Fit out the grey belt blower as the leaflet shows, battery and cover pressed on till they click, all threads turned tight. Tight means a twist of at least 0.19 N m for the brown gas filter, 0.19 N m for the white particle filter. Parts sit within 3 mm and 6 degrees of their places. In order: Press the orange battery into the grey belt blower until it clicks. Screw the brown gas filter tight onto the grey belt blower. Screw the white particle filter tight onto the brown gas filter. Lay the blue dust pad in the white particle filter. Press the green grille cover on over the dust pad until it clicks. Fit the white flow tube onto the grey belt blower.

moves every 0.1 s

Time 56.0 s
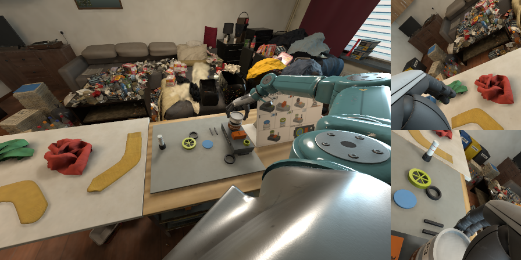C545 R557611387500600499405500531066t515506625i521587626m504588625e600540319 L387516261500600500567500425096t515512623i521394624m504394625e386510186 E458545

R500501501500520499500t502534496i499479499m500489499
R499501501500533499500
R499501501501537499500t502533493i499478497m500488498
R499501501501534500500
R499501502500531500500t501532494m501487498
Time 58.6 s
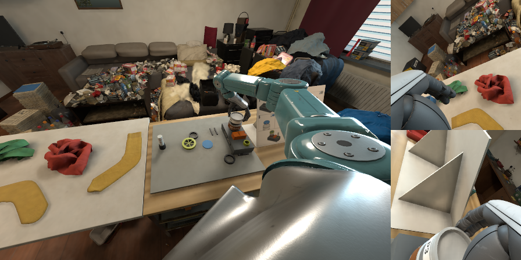C545 R558612388501600500592499461062t516509624i521586625m504586625e570551338 L386516261500600500567500425096t515512623i521394624m504394625e386510185 E458545

R500499500t500499500i500499500m500499500
R500499500500501500500t500499500i500501500m500501500
R500499500500497500500t500499500i500502500m500502500
R499499501500478500500t500499500i500502500m500502500
R499500501500457500500t500498500i500503500m500503500
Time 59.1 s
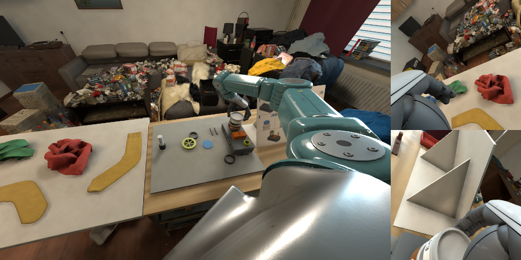C545 R558612389501600500596499472067t516506624i522588625m504589625e572551337 L386516261500600500567500425096t515512623i521394624m504394625e386510185 E458545

R499501500500447500500t500493500i500507500m500507500
R499501500500445500500i500505500m500506500
R499501500499445501500t499496500m500503500
R498500499499445501500
R498500498499445501500m500499500
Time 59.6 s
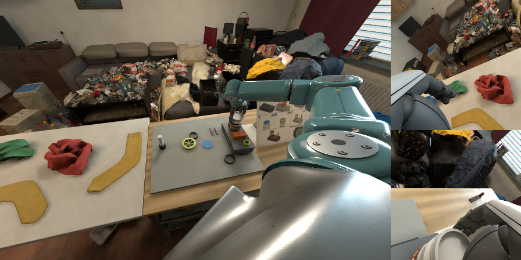C545 R557612389501600499568500573079t515500624i522594626m504595626e592545327 L386516261500600500567500425096t515512623i521394624m504394625e386510186 E458545

R498500498500444501500
R499500499500444501500
R500500499499446501500e522485476
R500500499499454501500
R500499499500463501500
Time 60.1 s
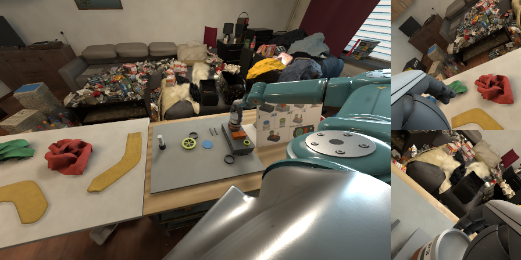C545 R556613388501600499488501599079t515500624i522594626m504594626e605536314 L386516261500600500567500425096t515512623i521394624m504394625e386510186 E458545

R501500499500467501500e502490496
R501499500500469501500
R501500501500471500500
R501499501500472500500
R500500500500472500500
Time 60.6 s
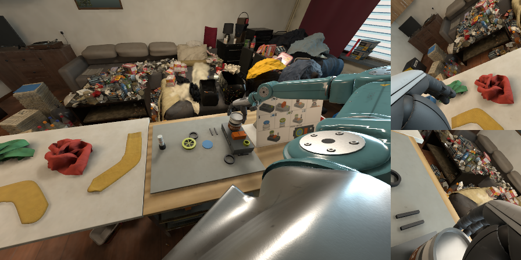C545 R557612387501600499434501575079t515500624i522594626m504594626e605534313 L386516261500600500567500425096t515512623i521394624m504394625e386510185 E458545

R500500499500469500500
R500501499500464500500
R500500499500462501500t500502500i499499500m500499500
R499499499500473501500t500507500i499493500m500493500
Rt500505500i500498500m500497500
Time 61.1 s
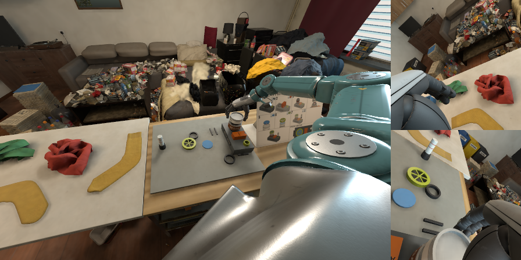C545 R557613387500600500405501531072t515503624i521590626m504590626e600540319 L386516261500600500567500425096t515512623i521394624m504394625e386510185 E458545

Rt500511500i500493500m500496499
R500500500500502500500t501522499i500488500m500494499
R499501501500513500500t502533496i499480499m500490499
R499501501500528499500i499482499
R499501501500536499500t502534494i499477497m500488499
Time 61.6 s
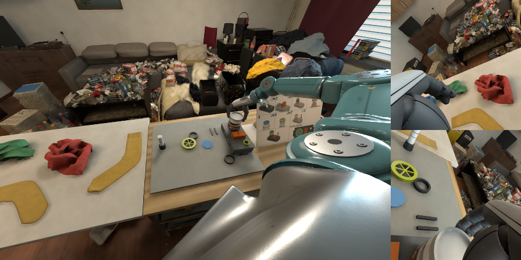C545 R557613387501600499416502554062t515509625i521586626m504587625e602538317 L386516261500600500567500425096t515512623i521394624m504394625e386510186 E458545

R499501501501534500500
R499501502501530500500
R499501501500528500500t502533494i499478498
R499502501500528500500t501531495i499480498m501490499
R499502501500529500500t501529495i499482498m501491499
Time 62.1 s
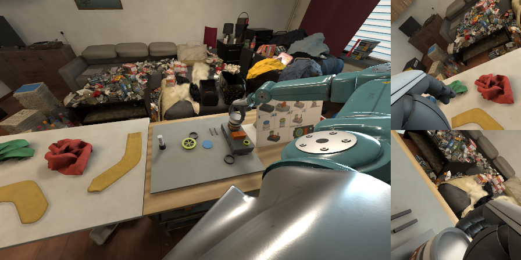C545 R556613387501600500451501587062t515509625i521585626m504586625e605533314 L386516261500600500567500425096t515512623i521394624m504394625e386510186 E458545

R500502502500531500500t502526496i499483498e500506501
R500502502500532500500t502525497i499484499m501492499
R500502502500537500500t502523497i499485499
R501503502500546500500t502522498i499487499m500493499
R501503503500553500500t503521498m500494499
